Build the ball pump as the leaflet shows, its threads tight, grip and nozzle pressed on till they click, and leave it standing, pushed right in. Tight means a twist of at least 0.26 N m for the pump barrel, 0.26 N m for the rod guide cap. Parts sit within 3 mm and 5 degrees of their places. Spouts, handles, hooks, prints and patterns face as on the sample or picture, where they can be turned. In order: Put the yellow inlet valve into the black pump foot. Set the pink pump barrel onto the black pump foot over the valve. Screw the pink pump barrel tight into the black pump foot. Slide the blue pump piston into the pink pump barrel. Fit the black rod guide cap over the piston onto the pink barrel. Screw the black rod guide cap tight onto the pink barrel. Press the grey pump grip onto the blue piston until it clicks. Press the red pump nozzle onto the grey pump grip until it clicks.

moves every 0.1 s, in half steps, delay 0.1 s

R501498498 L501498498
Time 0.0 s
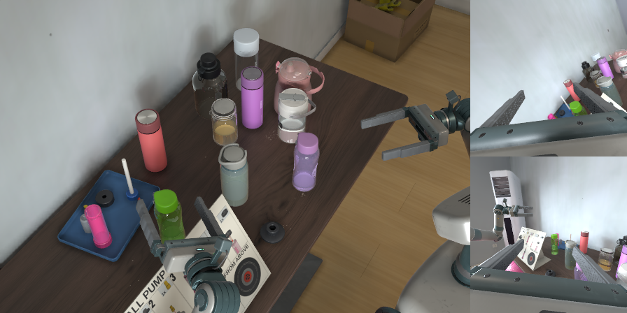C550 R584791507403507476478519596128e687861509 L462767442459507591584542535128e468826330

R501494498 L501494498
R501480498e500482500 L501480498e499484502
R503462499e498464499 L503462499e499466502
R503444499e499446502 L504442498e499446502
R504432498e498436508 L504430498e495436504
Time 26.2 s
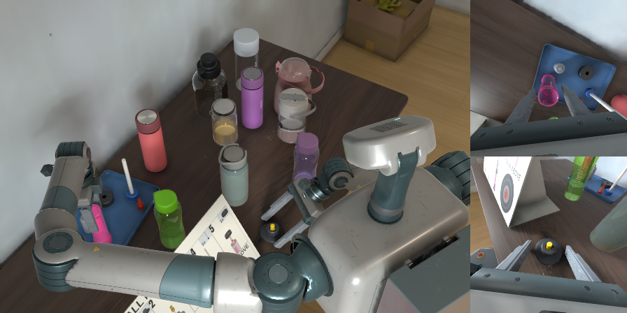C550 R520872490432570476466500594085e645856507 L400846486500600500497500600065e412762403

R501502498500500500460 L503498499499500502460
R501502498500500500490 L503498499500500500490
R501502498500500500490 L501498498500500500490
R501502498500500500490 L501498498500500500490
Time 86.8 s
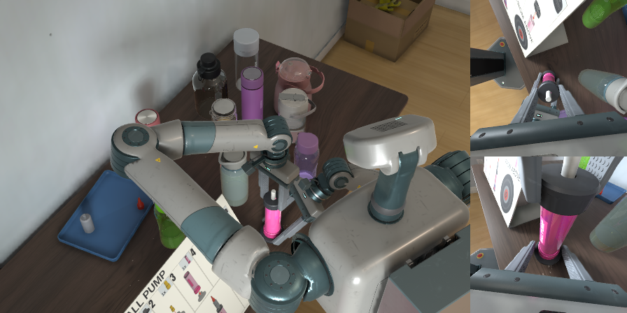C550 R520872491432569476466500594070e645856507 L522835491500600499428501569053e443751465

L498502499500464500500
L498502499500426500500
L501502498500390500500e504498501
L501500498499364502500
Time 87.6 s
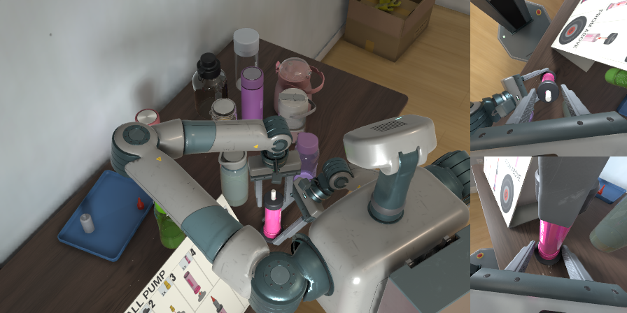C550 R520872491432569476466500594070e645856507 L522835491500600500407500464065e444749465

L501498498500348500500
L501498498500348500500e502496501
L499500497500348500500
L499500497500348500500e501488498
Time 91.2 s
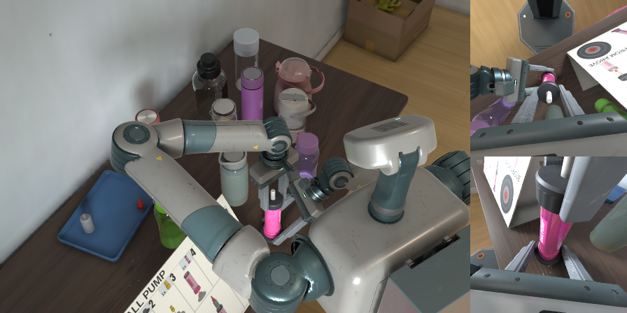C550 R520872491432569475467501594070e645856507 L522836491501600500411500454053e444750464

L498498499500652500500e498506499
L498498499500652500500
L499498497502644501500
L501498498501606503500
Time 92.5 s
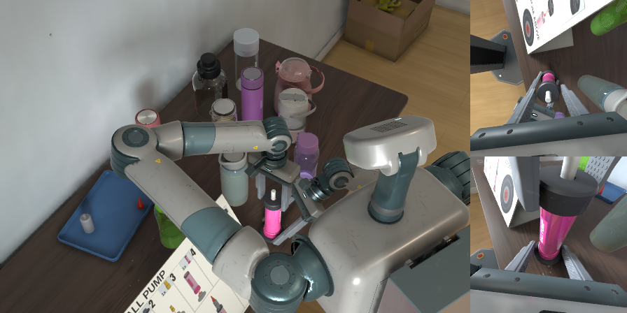C550 R520872491432569476466500594070e645856507 L522836491500600500415501553065e443752464

L501498498499390502500
L501500498499364502500e502490501
L501500498499354502500
L501498498500350500500
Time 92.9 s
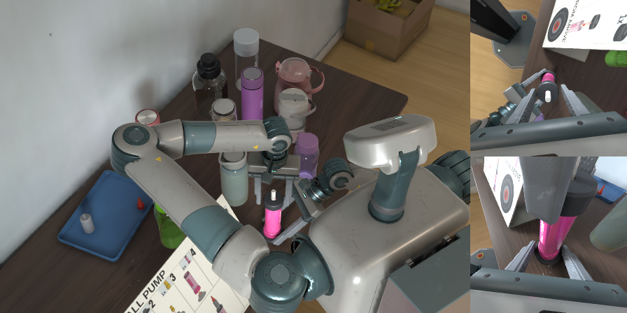C550 R520872491432569476466500594070e645856507 L522836491500600499400500490065e444750465

L501498498502348501500
L501498498502348501500e500496500
L501498498500348500500
L501498498500350500500e499488497
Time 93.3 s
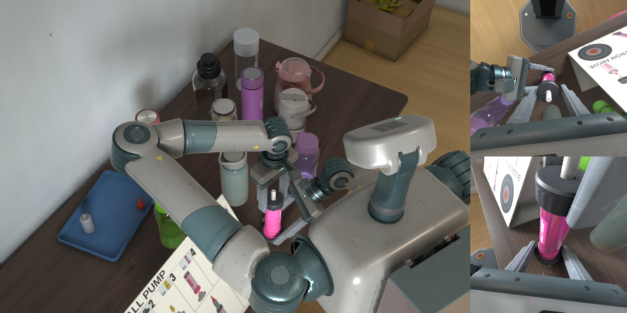C550 R520872491432569476466500594070e645856507 L522836491500600500440500420065e444749465

L499498497500348500500
L499498497500348500500
L501498498500348500500e503490499
L501500498500348500500
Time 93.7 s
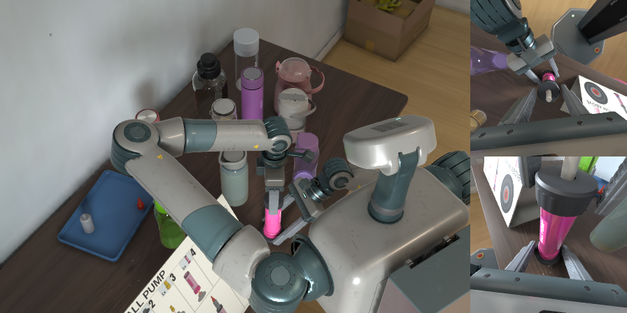C550 R520872491432569476466500594070e645856507 L522836491500600499520499402065e444748464

L501500498500350500500
L501498498500350500500
L501498498500348500500e504494501
L501498498499348502500
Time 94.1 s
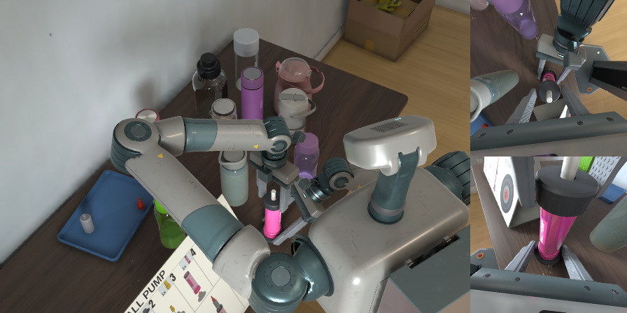C550 R520872491432569476466500594070e645856507 L522836491500600499586499448065e444747464

L501498498499348502500
L501500498501348503500e504488501
L499500497502348501500
L499498497502348501500
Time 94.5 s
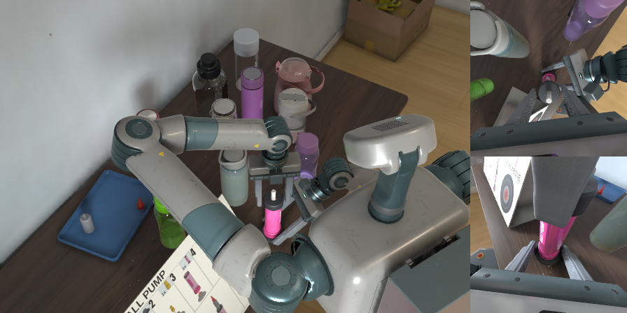C550 R520872491432569476466500594070e645856507 L522836491500600500596500529065e445745465

L499498497500356500500e503490499
L501500498500396500500
L501502498500448500460
L501502498500522500460
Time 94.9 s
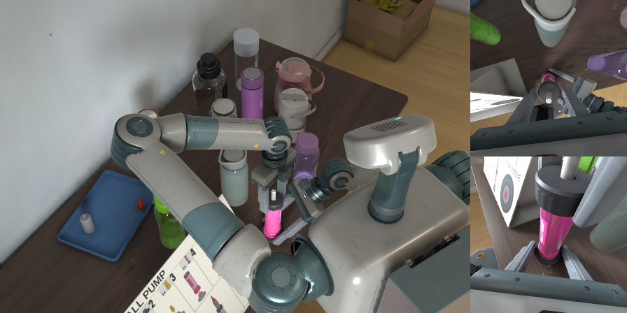C550 R520872491432569476466500594070e645856507 L522836491500600500560500580053e445743465

L499500497500584500460
L499500497500626500490e496508499
L499500497500646500490
L499500497500652500490
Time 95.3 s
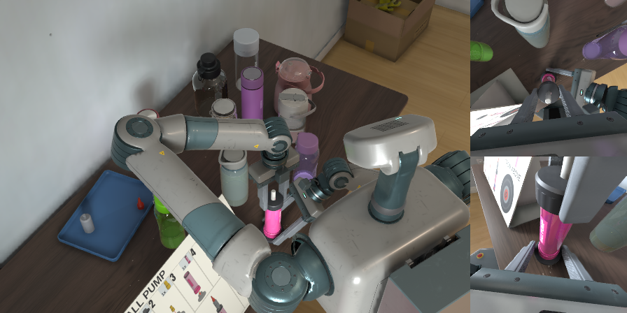C550 R520872491432569476466500594070e645856507 L522836491500600500592500539053e445744465

L499500497500654500500
L499500497500652500500e499512502
L499500497500652500500
L499500497500652500500
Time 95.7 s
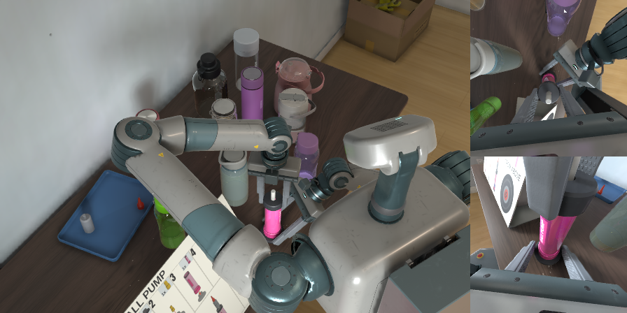C550 R520872491432569476466500594070e645856507 L522836491500600500591500458053e445746465

L499500497500654500500e498508499
L497500497500654500500
L497500497500654500500
L497500497499652502500
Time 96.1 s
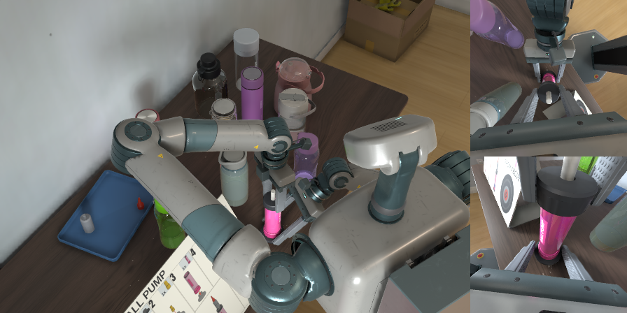C550 R520872491432569476466500594070e645856507 L522836491501600500539500408053e444747465

L497500497499652502500e499508502
L497500497499652502500
L496500499499652502500
L496498499499652502500e501506503
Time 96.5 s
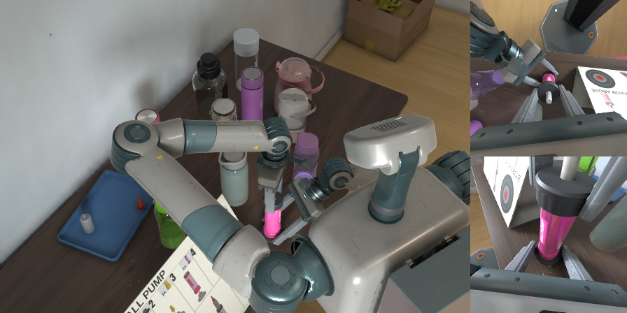C550 R520872491432569476467500594070e645856507 L522836491500600500449500414053e444749465

L496498499500652500500
L498498499500652500500e500502500
L498498499500652500500
L498498499501652503500
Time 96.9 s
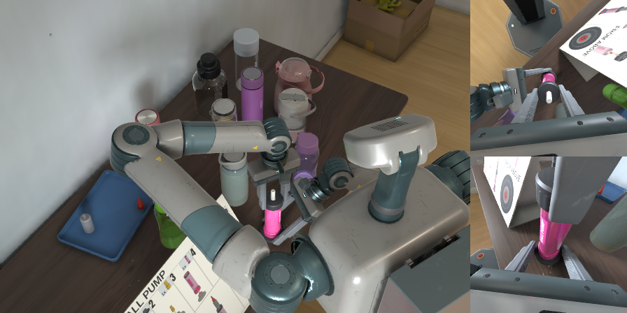C550 R520872491432569475467501594070e645856507 L522836491501600500402501480053e443750464

L498498499502644501500e502504501
L498498499502606501500
hold
L498498499499524502500
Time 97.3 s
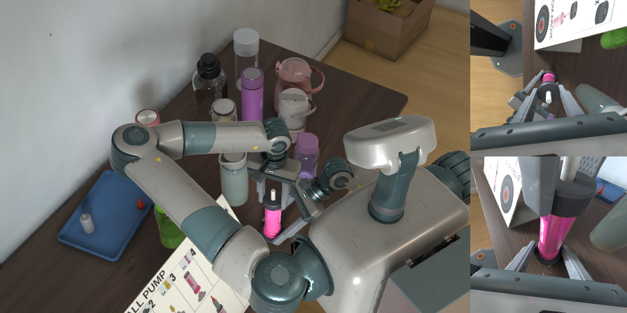C550 R520872491432569475466500594070e645856507 L522836491501600500410501543053e443751464

hold
hold
hold
hold
L499498497502484501512
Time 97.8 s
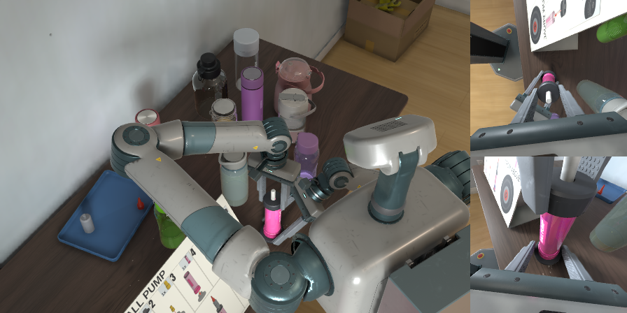C550 R520872491432569475467501594070e645856507 L522836491500600499411501546053e443751465

L501498498501464503500
L501498498499426502500
L501498498499394502500
L501498498500370500500e502498501
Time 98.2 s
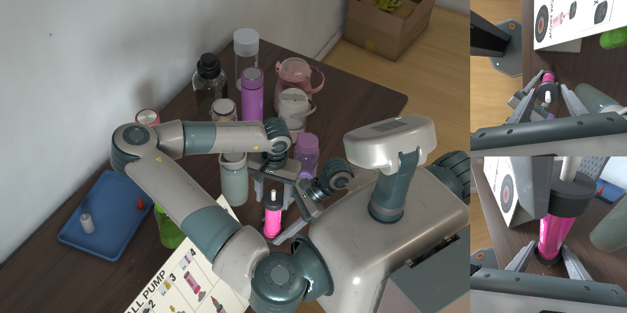C550 R520872491432569476466500594070e645856507 L522836491500600500405500532065e444750465

L501498498500358500500
L501500498500354500500e499488497
L499500497500354500500
L499500497500354500500
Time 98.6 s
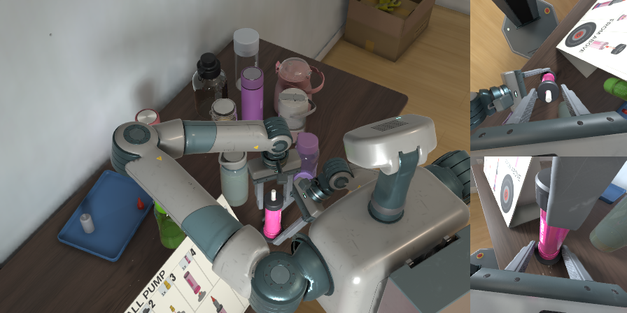C550 R520872491432569476466500594070e645856507 L522836491500600499409500459065e444750465

L501498498502354501500
L501498498502354501500e502496501
L501498498500354500500
L501498498500354500500e499488497
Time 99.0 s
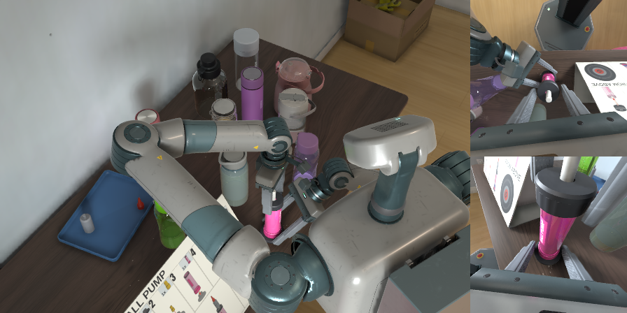C550 R520872491432569476466500594070e645856507 L522836491500600500466500406065e444749465

L501500498500354500500
L501498498500354500500
L501498498500354500500
L501498498500354500500e502494501
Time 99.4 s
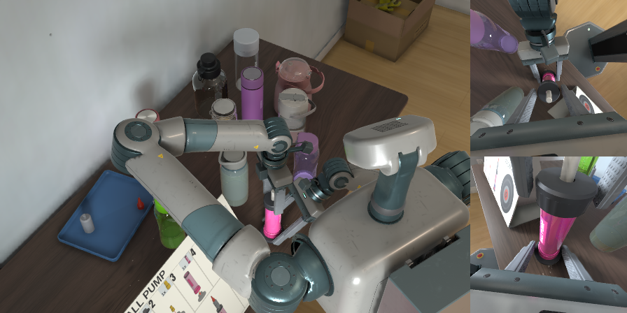C550 R520872491432569476466500594070e645856507 L522836491500600499553499415065e444747465

L499498497500354500500
L501498498502354501500
L501500498502354501500e501488498
L501500498499354502500
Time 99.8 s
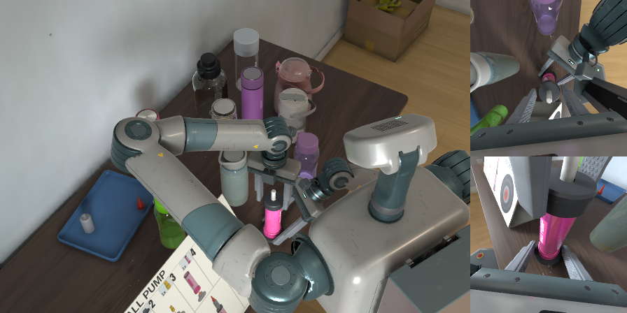C550 R520872491432569476466500594070e645855507 L522836491500600500598500479065e445746465

L499498497499354502500
L501498498500354500500
L501498498500354500500e501488498
L501498498500354500500
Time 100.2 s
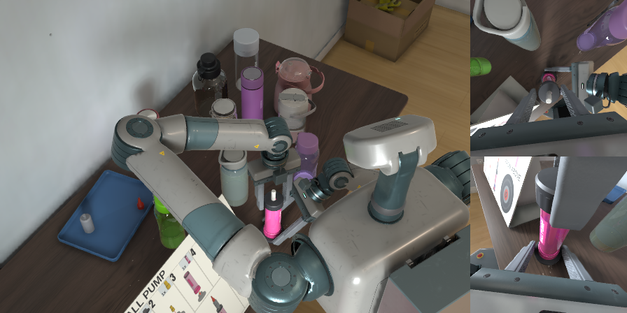C550 R520872491432569476466500594070e645856507 L522836491500600500583500556065e445744465

L499498497500362500500
L501498498500398500500
hold
hold
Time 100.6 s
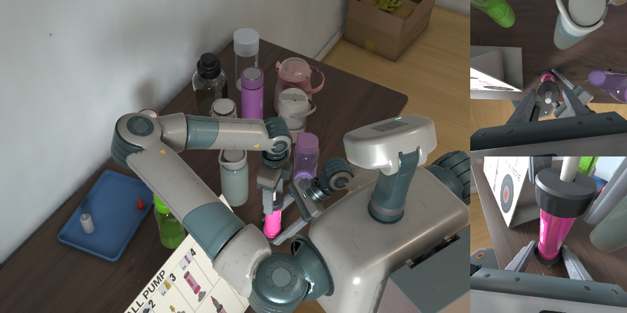C550 R520872491432569476466500594070e645856507 L522836491500600500528500596065e446743465

hold
hold
hold
L499500497500514500460
L499502497500534500460
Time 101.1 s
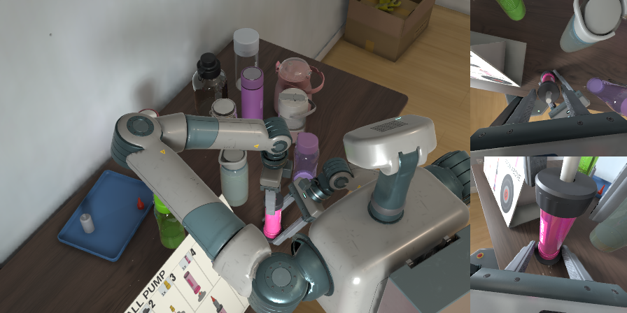C550 R520872491432569476466500594070e645856507 L522836491500600500523500597065e446743465

L499502497500572500460
L499502497500604500490e501510503
L499502497500628500490
L499502497500640500490
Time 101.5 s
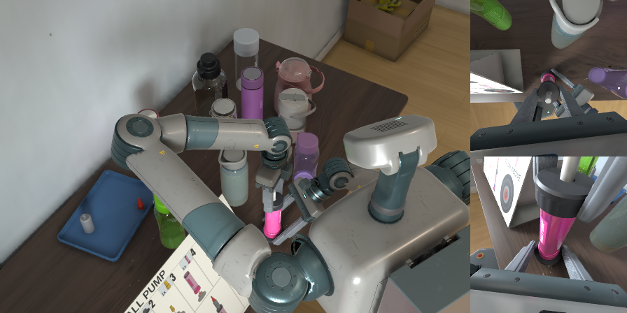C550 R520872491432569476466500594070e645856507 L522836491500600500551500586054e445744465

L499502497500644500500e499512502
L499502497500644500500
L499502497500644500500
L499502497500644500500e496506499
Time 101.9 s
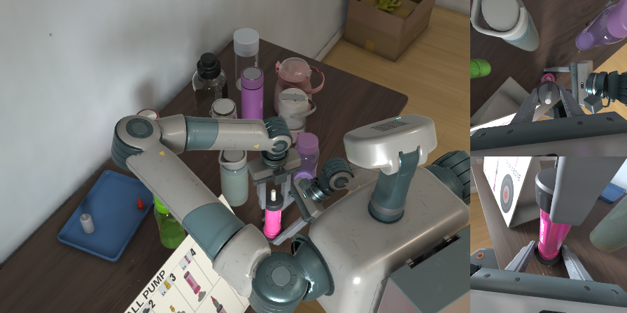C550 R520872491432569476466500594070e645856507 L522836491500600500598500518054e445746465

L497502497500644500500
L497502497500644500500
L497502497500644500500
L497502497500644500500e496510499
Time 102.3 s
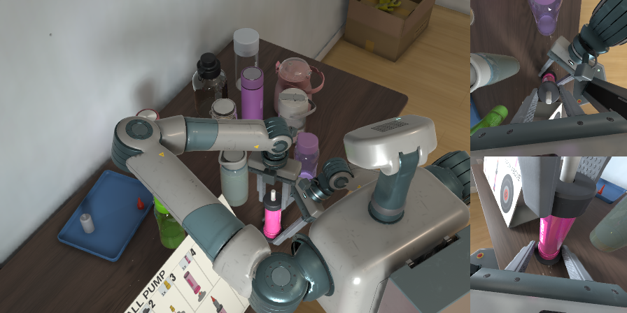C550 R520872491432569476467500594070e645856507 L522836491500600500587500451054e445746465

L497502497500644500500
L497502497500644500500
L499502497500646500500e501510503
L499502497499646502500
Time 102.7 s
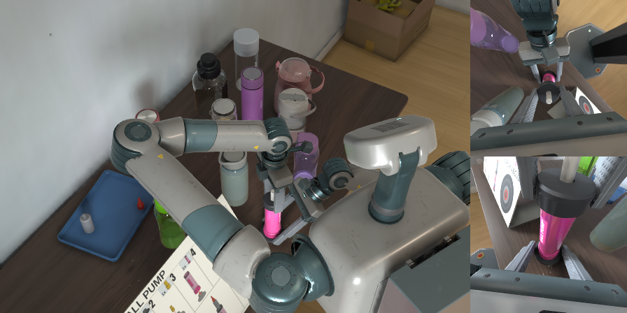C550 R520872491432569476467500594070e645856507 L522836491501600500517500402054e444748465

L499502497499644502500
L497500497500644500500
L496500499500644500500e500508500
L496500499500642500500
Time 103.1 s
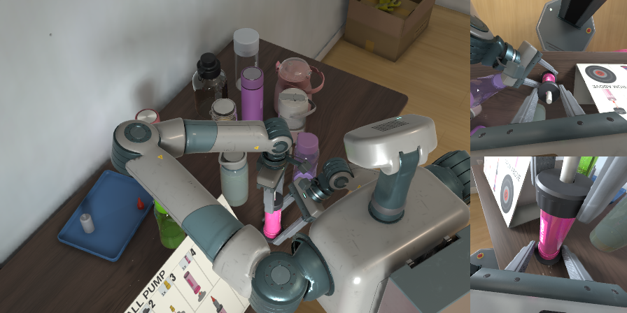C550 R520872491432569476466500594070e645855507 L522836491500600500451500413054e444749465

L498500499499630502500
L498500499499614502500
L498500499499592502500
L498500499499574502500e498498499
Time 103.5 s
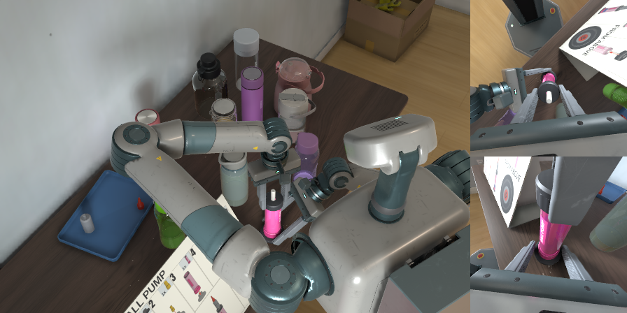C550 R520872491432569475467501594070e645855507 L522836491500600500403500474054e444750465

L498500499500558500500
L498500499499548502500
L498500499499532502500
hold
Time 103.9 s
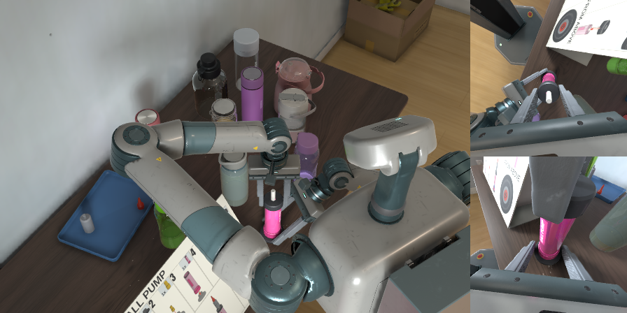C550 R520872491432569476467501594070e645856507 L522836491501600500400501506054e444750465

hold
hold
hold
L498500499499508502500
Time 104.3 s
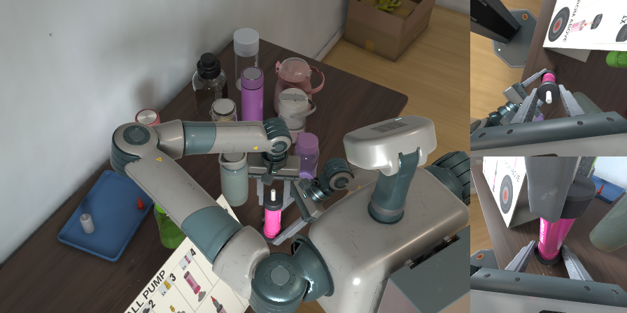C550 R520872491432569476467501595070e645856507 L522836491500600500401501510054e444750465

L498500499499510502500
L498500499499510502500
hold
hold
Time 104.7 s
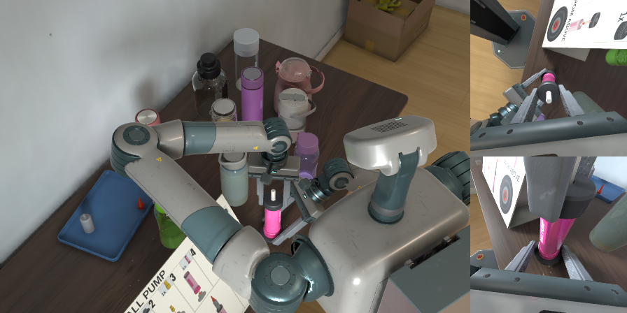C550 R520872491432569476468501595070e645856507 L522836491500600500401500513054e444750465

hold
L498500499499504502511
hold
hold
L501498498500504500500
